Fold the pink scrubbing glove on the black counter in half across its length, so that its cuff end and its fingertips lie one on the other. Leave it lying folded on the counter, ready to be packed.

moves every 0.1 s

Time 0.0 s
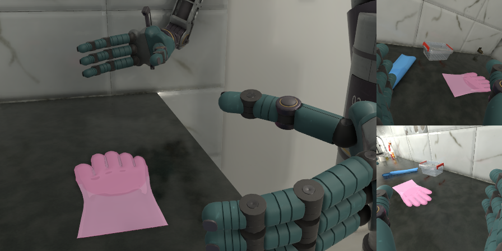C521 R453552529458507410410510543201t500381732i537616735m500616735r463616735e539445605 L515550363401508514511468594202t500620732i537383734m500383734r463383734e604437316

R501498499 L501499500
R502498498t500506500i500494500m500494500r500494500
R502498495501501499500t500511500i500489500m500489500r500489500
R503498491503503497500t500511500i500489500m500489500r500489500 L501498499
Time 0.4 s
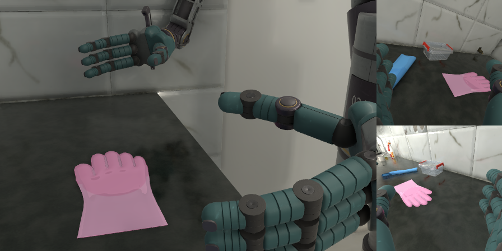C521 R453552528457509410411511544190t500389733i537608735m500608735r463608735e539445605 L514550363401508514511469594202t500620732i537383734m500383734r463383734e604437316

R504497485504504496500t500509499i500489499m500489499r500489499
R505496479505505495500t500507499i500489499m500489499r500489499
R506497474506505494500t500506500i500489500m500489500r500489500
R506497471507505494500t500506500i500488500m500488500r500488500
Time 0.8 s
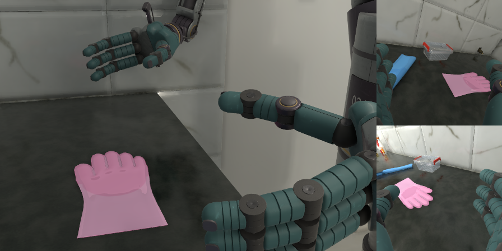C521 R455552519451518415416514552168t500398732i537594734m500594734r463594734e541435602 L515550362401508514511469594202t500620732i537383734m500383734r463383734e604437316

R506497468507505494500t500508500i500487500m500487500r500487500
R507497466507505493500t500508500i500488500m500488500r500488500
R508498465507505493500t500509499i500488500m500488500r500488500
R507498464507504493500t500509499i500487500m500487500r500487500
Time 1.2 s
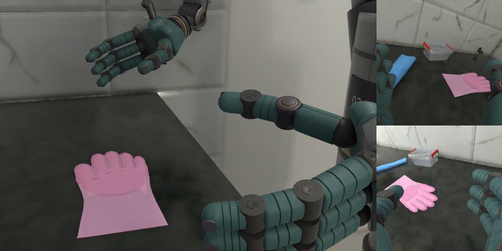C521 R457552504446531422422516560143t500407732i537579734m500579734r463579734e541424597 L515550362401508514511468594202t500620732i537383734m500383734r463383734e604437316

R507499464507504493500t500510499i500488500m500488500r500488500
R507499464507505494500t500511500i500488500m500488500r500488500
R507499464506505494500t500511500i500488500m500488500r500488500
R507500464506505493500t500512500i500488500m500488500r500488500
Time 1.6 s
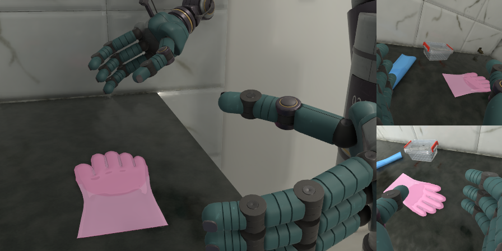C521 R459554489444543430429518568116t500419732i537564734m500564734r463564734e539416589 L515550362401508514511468594202t500620732i537383734m500383734r463383734e604437316

R507501464507505493500t500512500i500488500m500488500r500488500
R507501464507505493500t500512500i500488500m500488500r500488500
R507501464507505493500t500512500i500488500m500488500r500488500
R507502464507505494500t500512500i500488500m500488500r500488500
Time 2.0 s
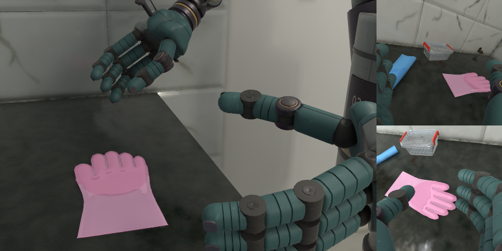C521 R462555474443555439436517575088t500433732i537549734m500549734r463549734e532408574 L515550362401508514511468594202t500620732i537383734m500383734r463383734e604437316

R506502465507506494500t500512500i500488500m500488500r500488500
R506503465507506493500t500512500i500489500m500489500r500489500e485483447
R506503465507506493500t500512500i500495500m500495500r500495500e488484445
R506503471506505494500t500512500i500496500m500496500r500496500e492483442
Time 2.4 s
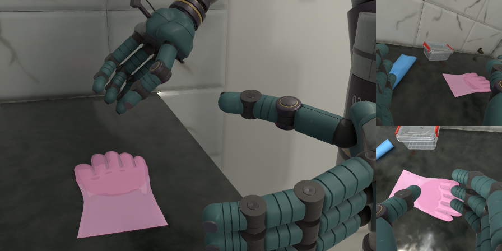C521 R465558459444565449444516581063t500447732i537538734m500538734r463538734e526401553 L515550362401508514511468594202t500620732i537383734m500383734r463383734e604437316

R504501480504503496500t500512500e497482442
R502499487503502498500t500512500e500482444
R501499489503502498500t500502500i500498500m500498500r500498500e502484443
R501500489503503498500t500508498i500494499m500494499r500494499e505486442
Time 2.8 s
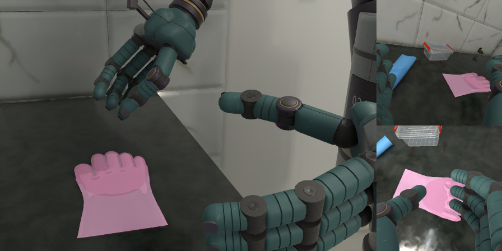C521 R466559453446569453447515584051t500457732i537536734m500536734r463536734e526394530 L515550362401508514511468594202t500620732i537383734m500383734r463383734e604437316

R501501489503503498500t500504500i500500501m500500501r500500501e507488442
R503502488504503497500t500506499i500498500m500498500r500498500e510489439
R503501486504503497500t500499501i500503500m500503500r500503500e512490437
R502501485504503498500t500500501i500502500m500502500r500502500e515493436
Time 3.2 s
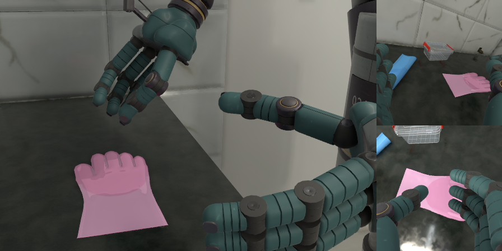C521 R466560447447573457451514586045t500461731i537535734m500535734r463535734e530389508 L515550362401508514511468594202t500620732i537383734m500383734r463383734e604437316

R502502486504503498500e517496439
R503503485504504498500e519498440
R503503482504504497500e523499435
R504504478505504496500e527502432
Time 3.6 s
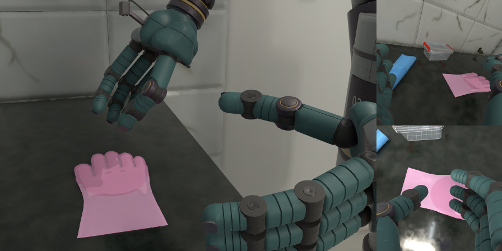C521 R467562440449578463455513588047t500461732i537536735m500536735r463536735e538387485 L515550362401508514511468594202t500620732i537383734m500383734r463383734e604437316

R504505475506505496500e529505434
R505508471507506496500e532509434
R505510468507506495500e532513437
R506511466507506494500e529516444
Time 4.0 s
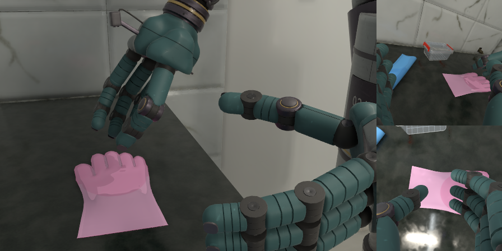C521 R469566428453584474463508593047t500461732i537536735m500536735r463536735e550389461 L515550362401508514511468594202t500620732i537383734m500383734r463383734e604437316

R506512467507506494500e522517454
R505514469507506493500e509518469 L501498502
R504516471507505491500
R503517474506503488500e471518509
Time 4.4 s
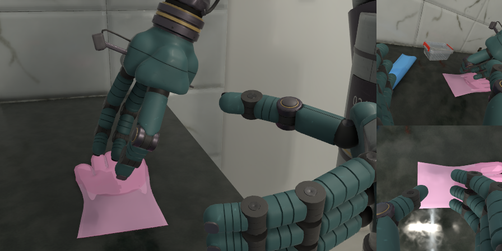C521 R472574415463592488472501596047t500461732i537536735m500536735r463536735e554395449 L515550362401508514511468594202t500620732i537383734m500383734r463383734e604437316

R502517477505502487500e454521526
R500517482504501487500e446526534
R499517485503500487500e446532535
R500516489501500488500e449535535
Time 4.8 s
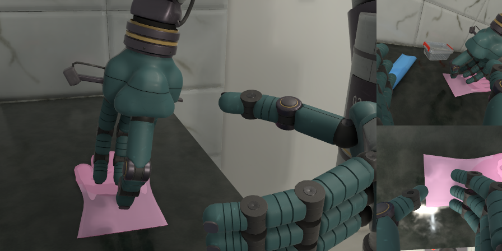C521 R472582407481598498474497597047t500461732i537536735m500536735r463536735e537405458 L515550362401508514511468594202t500620732i537383734m500383734r463383734e604436316

R499515493500500488500e453537534
R499513497500499488500e458538532
R499511500500499489500e464537529
R499508501499500492500e473530523
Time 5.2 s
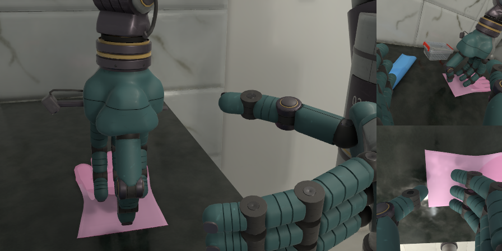C521 R472588405497600501474498597047t500461732i537536735m500536735r463536735e521419468 L515550362401508514511468594202t500620732i537383734m500383734r463383734e604437316

R499503501498500495500e482521517
R501500501
R501499502499500499500
hold
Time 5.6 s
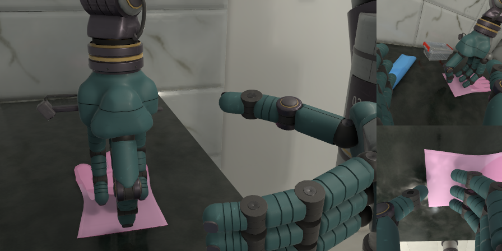C521 R472589405500600500474500597047t500461732i537536735m500536735r463536735e517424473 L515550362401508514511468594202t500620732i537383734m500383734r463383734e604437316

hold
hold
hold
R501497501
R501497502
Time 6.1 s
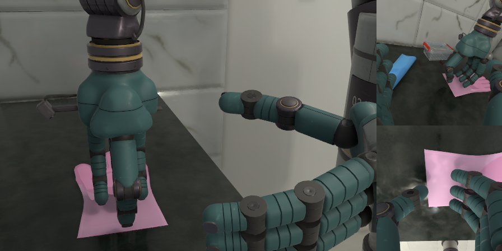C521 R472588405500600500474500597047t500461732i537536735m500536735r463536735e517424473 L515550362401508514511468594202t500620732i537383734m500383734r463383734e604437316

hold
hold
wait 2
R500499502500499500500
R498500503e494509505
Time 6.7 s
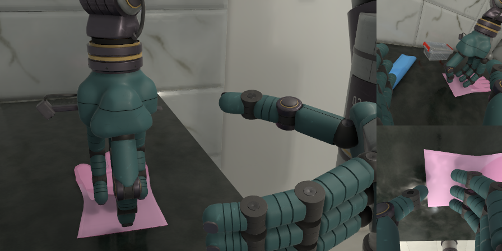C521 R472589405500600500473500596047t500461732i537536735m500536735r463536735e516424473 L515550362401508514511468594202t500620732i537383734m500383734r463383734e604437316

R498501504e492511508
R498501504e493510507
R498501504500499500500
R498500503
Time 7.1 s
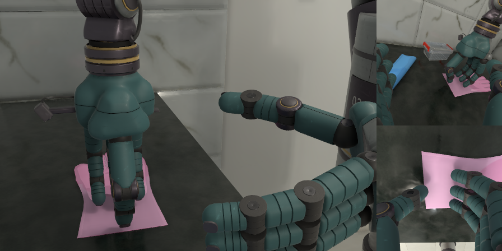C521 R471590406500600501472500596047t500461732i537536735m500536735r463536735e514426476 L515550362401508514511468594202t500620732i537383734m500383734r463383734e604437316

R498501504500499500500
R498501504
R499502503
R501503502
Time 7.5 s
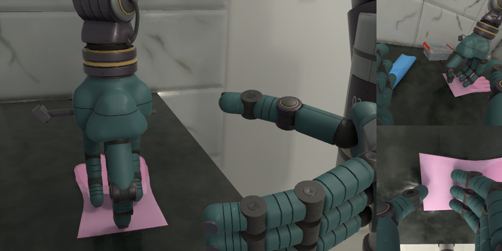C521 R470591407500600501472500596047t500461732i537536735m500536735r463536735e513428477 L515550362401508514511468594202t500620732i537383734m500383734r463383734e604437316

R501503501
R501503501
R501503501
R501504502
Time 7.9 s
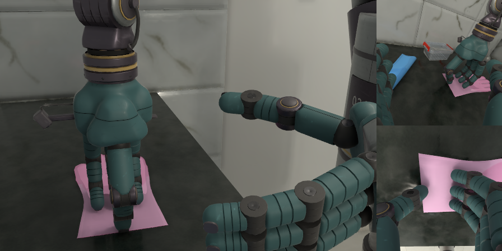C521 R470593407500600501472499596047t500461732i537536734m500536734r463536735e513429476 L515550362401508514511468594202t500620732i537383734m500383734r463383734e604437316

R501498501
hold
hold
hold
hold
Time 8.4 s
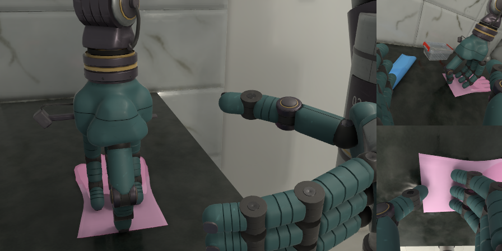C521 R470593407500600501472499596047t500461732i537536735m500536735r463536735e513429476 L515550362401508514511468594202t500620732i537383734m500383734r463383734e604437316

hold
R501501502
R501503502
R501503502
hold
R501503501499500500500
hold
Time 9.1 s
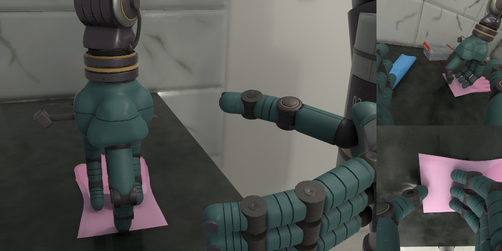C521 R470593407500600501472499596046t500461732i537536734m500536734r463536734e513429476 L515550362401508514511468594202t500620732i537383734m500383734r463383734e604437316

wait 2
Rt500501500
R501503502500500500500i500501501m500501501r500501501
Rt500503499i500498500m500498500r500498500
R500504503t500506499
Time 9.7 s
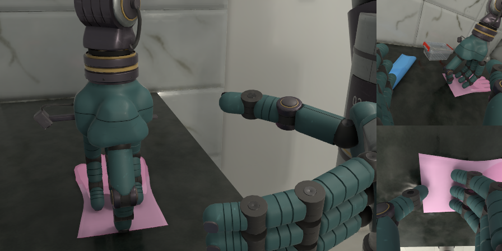C521 R470593407500600501472499596046t500461732i537536735m500536735r463536735e513429476 L515550362401508514511468594202t500620732i537383734m500383734r463383734e604437316

R500504504500500500500t500512497i500494499m500494499r500494499
R500503505t500519494i500490498m500490498r500490498
R500503505t500523492i500488497m500488497r500488497
R500503504t500520493i500488497m500488497r500488497
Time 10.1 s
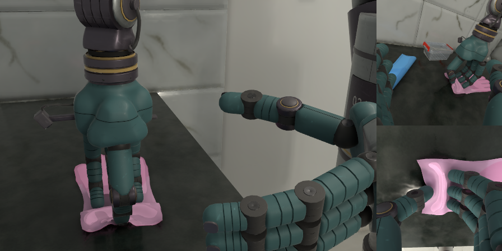C521 R469593409500600502472498596023t500476727i537528733m500528733r463528733e513429476 L515550362401508514511468594202t500620732i537383734m500383734r463383734e604437316

R500503503t500514496i500490498m500490498r500490498
R500502503i500492499m500492499r500492499
R501502503t500506499i500493499m500493499r500494499
R501502504t500506499i500494499m500494499r500494499
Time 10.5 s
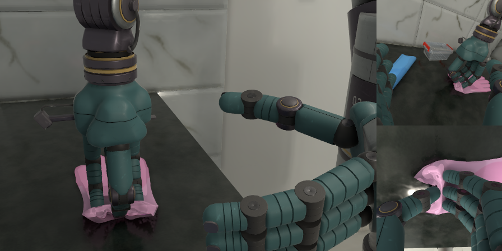C521 R469594410500600502472498596001t500488724i537519731m500518731r463518731e513429477 L515550362401508514511468594202t500620732i537383734m500383734r463383734e604437316

R501503504t500506499i500494499
R501503504t500506499m500495500r500495500
R500503505t500507499i500495500
R500504505t500508498i500495499m500494499r500495499
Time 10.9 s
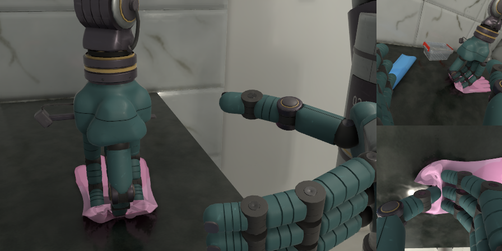C521 R469594410500600501472499596000t500489725i537516731m500517732r463515731e513429478 L515550362401508514511468594202t500620732i537383734m500383734r463383734e604437316

R500504506t500509497i500494499m500493498r500495499
Rt500510497i500494499m500492498r500495499
hold
Ri500495498m500491497r500496499
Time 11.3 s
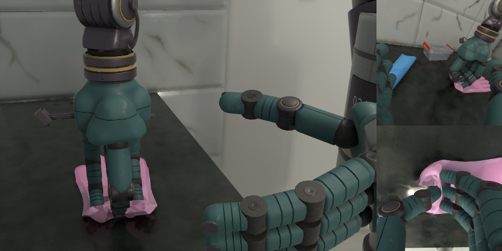C521 R469593411500600501472499596000t500490726i537513732m500517732r463512731e512429478 L515550362401508514511468594202t500620732i537383734m500383734r463383734e604437316

Rt500511496i500494498m500490497r500496499
Rr500496499
hold
R500498502500500500500m500489497r500496499
R500497504i500495498
R500494506t500512495i500495498r500496499
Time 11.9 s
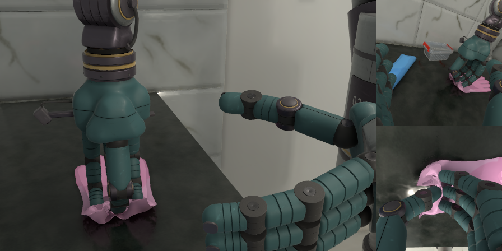C521 R468593411500600501472499596000t500491727i537510731m500518733r463509731e512428479 L515550362401508514511468594202t500620732i537383734m500383734r463383734e604437316

R500483509t500512495i500496499m500487496r500497499
R498471512
R495464520499500500500i500497500m500486496r500498500
R493465527497500500500t500512494e501478532
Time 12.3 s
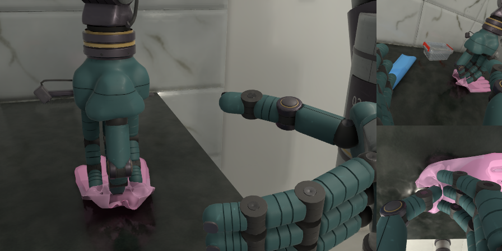C521 R467583416499600500472499596000t500491727i537507730m500519734r463506730e514420485 L515550362401508514511468594202t500620732i537383734m500383734r463383734e604437316

R491470535494500499500t500513494i500497499m500485495r500498499e499480544
R489477540491500499500r500498499e497485554
R488486545489501499500e495493561
R488494547489501499500m500484495r500498500
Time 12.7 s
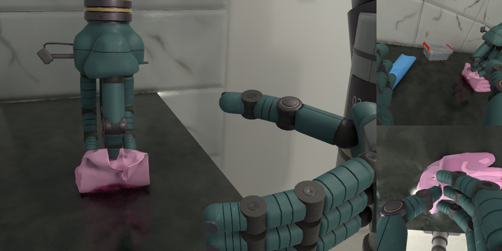C521 R463574431498599489472510595000t500492728i537505730m500519734r463505730e514411507 L515550362401508514511468594202t500620732i537383734m500383734r463383734e604437316

R488502546489501499500t500514494i500498500
R487508545489501499500
R488513544488501499500t500514493i500498500
R489517541488501499500t500515493i500497499m500482494r500498500e495531563
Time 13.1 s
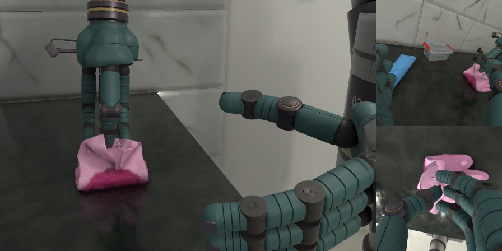C521 R457577449498596473473525593000t500492728i537505730m500519735r463504730e512416534 L515550362401508514511468594202t500620732i537383734m500383734r463383734e604437316

R491518536488501500500e497533557
R493517529489501500500e498536552
R496512521492501500500r500498499e500532542
R497508512495501500500t500515492i500497499m500481494e500526529
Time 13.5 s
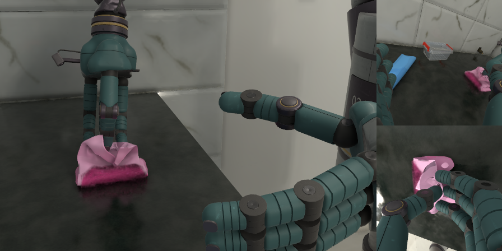C521 R454584461499592460474539588000t500492728i537503730m500519735r463503730e512428555 L515550362401508514511468594202t500620732i537383734m500383734r463383734e604437316

R499503505e499516514
R500500502499500501500e499507504
Rt500516492e499503499
hold
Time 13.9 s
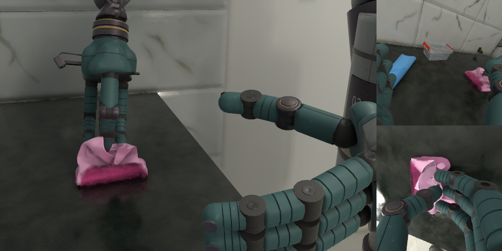C521 R454585462498591458473540588000t500492729i537502730m500519736r463502730e513431560 L515550362401508514511468594202t500620732i537383734m500383734r463383734e604437316

hold
Rr500498500
hold
R501498500
hold
R501498500
hold
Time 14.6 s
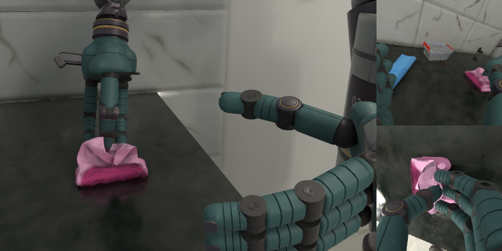C521 R454585462498591458473540588000t500492729i537502730m500519736r463502730e513431559 L515550362401508514511468594202t500620732i537383734m500383734r463383734e604437316

hold
R501504501t500513493i500501500m500483494r500501500
R501509501t500500498i500509502m500492496r500510502
R501508501t500486502i500519504m500503498r500520504
Rt500490503i500511504m500497499r500512504
